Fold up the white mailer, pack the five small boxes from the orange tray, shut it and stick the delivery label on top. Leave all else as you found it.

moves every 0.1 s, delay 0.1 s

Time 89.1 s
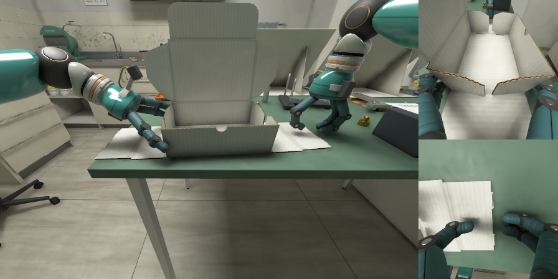C532 R566548339492600499599508507044t500469629i512530631m488530630e602495270 L477542331583556506507500400126t500588638i512414640m488418642e395510261 E500532

R500505500
R500506500
R500506500
R500500500i500501500
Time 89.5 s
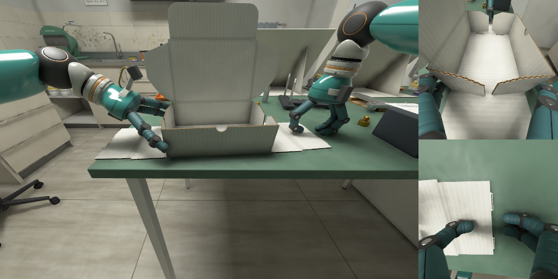C532 R567550339492600500599508507044t500469629i512530630m488530630e602497270 L477542331583556506507500400126t500588638i512414640m488418642e395511261 E500532

Rm500501501
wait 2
Rm500501501
hold
R499500500
R498500500
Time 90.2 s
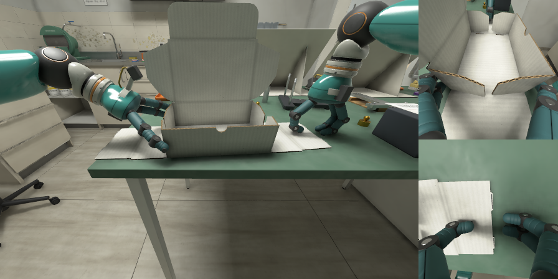C532 R567550339492600499599508507044t500469629i512531630m488530630e602496270 L477542331583556506507500400126t500588638i512414640m488418642e395511261 E500532

R495500500
R494501499
R494501499
R495501500m500501500
